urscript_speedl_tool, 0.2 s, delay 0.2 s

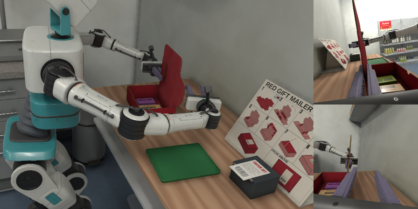R 214 557 1269, -12 1 99, 99 6 12, 50. L 89 614 1489, 29 -1 -96, -96 -3 -29, 8. Base. Camera 748, 5 45 89, 100 -10 0

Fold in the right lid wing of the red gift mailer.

speedl(in_tool([0.000, -0.008, 0.002, 0.00, 0.00, 0.00]), a=5) # right
rq_move(156) # right
speedl(in_tool([0.000, 0.000, 0.000, 0.00, 0.00, 0.00]), a=5) # left
rq_move(255) # left
set_base([0.000, 0.000, 0.00])
